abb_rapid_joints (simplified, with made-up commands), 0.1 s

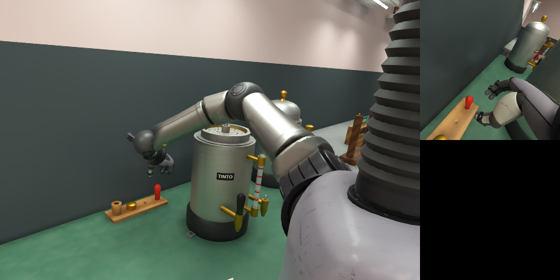R joints 130 54 15 80 74 69 -23, 501 -535 147, 40 -26 -88, -54 -84 0, 36, tips 13 15 104, 20 64 105, 5 64 105, -8 34 56. Torso joints 696. Base. Camera 164 234 525, 20 -94 -29, -97 -23 7
MoveAbsJ [130.4,53.8,14.7,80.5,74.5,69.2,-23.1], v10, fine, tool0;
g_MoveTo 36.2;
Set_thumb [12.7,15.0,104.2];
Set_index [20.0,63.7,105.3];
Set_middle [5.3,64.0,105.0];
Set_ring [-8.5,33.7,55.5];
Set_torso [695.7];
Set_base [0.0,0.0,0.0];

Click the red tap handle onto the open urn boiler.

MoveAbsJ [118.9,52.6,18.4,65.8,78.9,62.0,-31.0], v600, fine, tool0;
Set_thumb [13.4,14.8,104.9];
Set_ring [-8.5,33.7,54.8];
Set_base [-0.1,0.1,0.0];
